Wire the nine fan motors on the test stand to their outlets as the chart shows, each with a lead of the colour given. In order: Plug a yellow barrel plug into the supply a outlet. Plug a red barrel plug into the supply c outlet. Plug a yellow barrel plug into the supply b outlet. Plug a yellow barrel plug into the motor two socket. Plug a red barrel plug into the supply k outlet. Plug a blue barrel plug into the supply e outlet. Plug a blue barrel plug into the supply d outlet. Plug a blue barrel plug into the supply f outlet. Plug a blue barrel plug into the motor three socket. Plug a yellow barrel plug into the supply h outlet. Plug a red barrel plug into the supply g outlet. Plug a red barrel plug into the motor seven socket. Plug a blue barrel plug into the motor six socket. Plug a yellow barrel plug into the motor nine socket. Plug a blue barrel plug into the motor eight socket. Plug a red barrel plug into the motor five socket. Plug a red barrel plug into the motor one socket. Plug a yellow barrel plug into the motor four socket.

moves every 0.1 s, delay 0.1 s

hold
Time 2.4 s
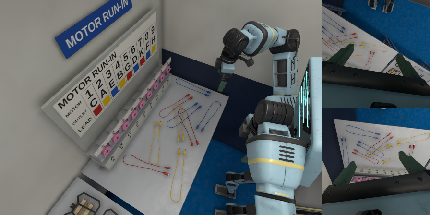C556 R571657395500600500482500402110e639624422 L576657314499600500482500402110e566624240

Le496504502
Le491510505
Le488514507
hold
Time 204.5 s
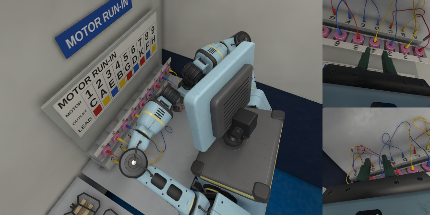C556 R531694395492599506439500421030e595637438 L486694378457587525450500413030e475655296

done
